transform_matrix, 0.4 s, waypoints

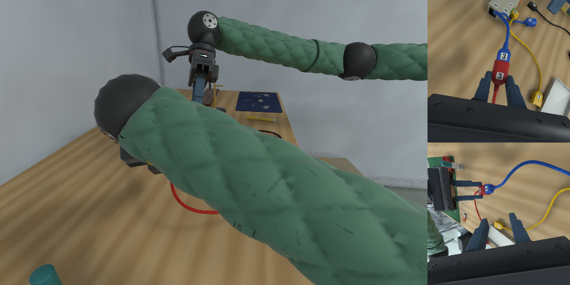R 1031 153 177, -8 59 -81, 43 -71 -56, 40. L 1041 291 104, 18 -63 -75, -90 -41 13, 27. Camera 837 643 351, 26 -85 -46, -96 -29 -1
right matrix: 0.900 0.430 -0.075 1.031 0.389 -0.711 0.586 0.153 0.199 -0.557 -0.807 0.177; gripper: 0.040
left matrix: 0.387 -0.904 0.179 1.041 -0.657 -0.407 -0.634 0.291 0.647 0.128 -0.752 0.104; gripper: 0.027

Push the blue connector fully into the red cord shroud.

right matrix: 0.894 0.444 -0.050 1.031 0.429 -0.821 0.378 0.149 0.127 -0.359 -0.925 0.182
left matrix: 0.140 -0.957 0.253 1.066 -0.816 -0.257 -0.518 0.318 0.561 -0.134 -0.817 0.073; gripper: 0.000
